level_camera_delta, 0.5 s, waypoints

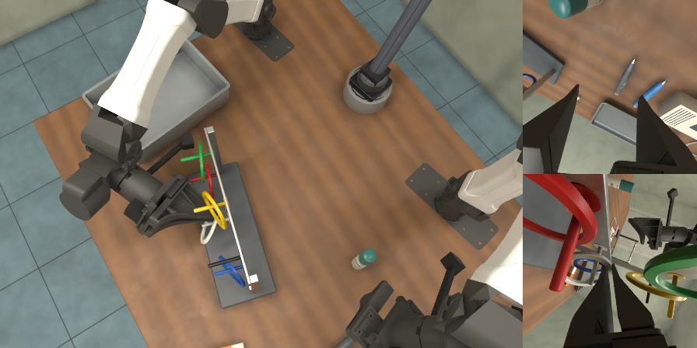R -83 715 187, 80 26 -55, 45 -85 25, 7. L 199 717 18, -39 92 0, 64 27 -72, 75. Camera 845, 1 94 34, 100 -1 0

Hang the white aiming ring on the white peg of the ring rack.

R506506505500500500515
